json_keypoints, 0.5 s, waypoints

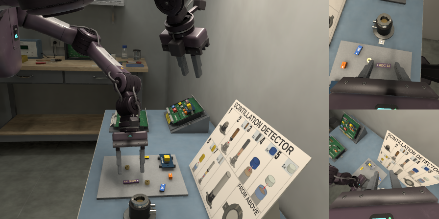R 567 -232 1192, 43 26 -87, 52 -85 0, 31. L 429 -133 859, -9 -47 -88, -98 18 0, 60. Base. Camera 226 -865 1321, 37 87 -32, 93 -38 4
{"right": {"points": [515.8, -263.0, 1295.5, 554.1, -210.6, 1191.4, 580.5, -254.0, 1191.7]}, "left": {"points": [438.9, -75.9, 963.8, 389.1, -125.5, 858.5, 468.1, -139.8, 858.6]}, "base": [0.0, 0.0, 0.000]}

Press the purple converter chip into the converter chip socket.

{"right": {"points": [516.0, -263.4, 1295.3, 554.3, -211.0, 1191.2, 580.6, -254.4, 1191.4]}, "left": {"points": [437.5, -78.2, 933.5, 387.9, -128.6, 828.6, 467.0, -142.9, 828.9]}}
